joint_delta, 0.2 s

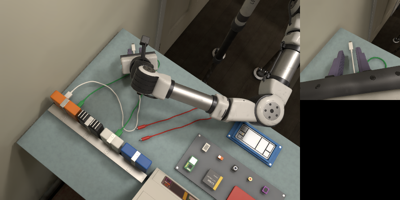R joints -6 74 78 88 61 78 65, 552 -445 60, -62 -45 -64, -59 81 0, 28. Torso joints 606. Camera 997 -216 944, -33 -11 -94, -45 89 5

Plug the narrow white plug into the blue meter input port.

R515489512503511485501500
